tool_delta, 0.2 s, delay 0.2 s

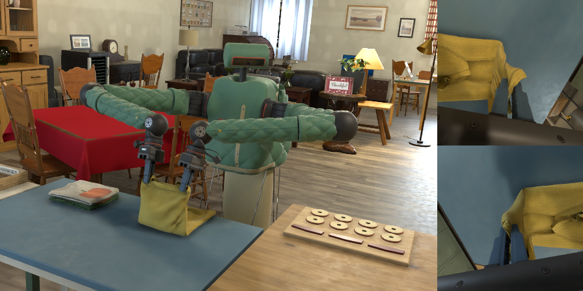R -227 571 1625, -8 93 -37, 41 37 83, 5. L -89 571 1561, -24 93 -29, -41 -37 -83, 8. Base. Camera 746, 2 25 97, 100 -6 0

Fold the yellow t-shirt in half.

R499566492515500498495 L500433492486500501501 B500500500
